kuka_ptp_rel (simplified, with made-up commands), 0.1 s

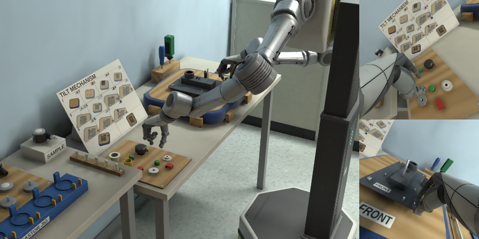R joints -4 22 -45 117 -20 -60 59, 471 -104 98, 19 18 -97, 98 -1 19, 0, tips 18 42 122, 19 60 124, 7 47 73, -11 45 65. L joints -12 77 -31 103 28 -22 51, 447 574 100, 0 0 -100, -100 -1 0, 15, tips 15 -29 134, 16 -72 135, 7 -47 80, -11 -43 71. Torso joints 868. Base. Camera -458 1999 1116, 43 -77 -48, -87 -49 0

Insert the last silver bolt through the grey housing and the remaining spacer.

R: PTP_REL {A1 -0.06, A2 -0.06, A3 0.03, A4 -0.34, A5 -0.10, A6 0.34, A7 0.07}
L: GRIP(14.9)
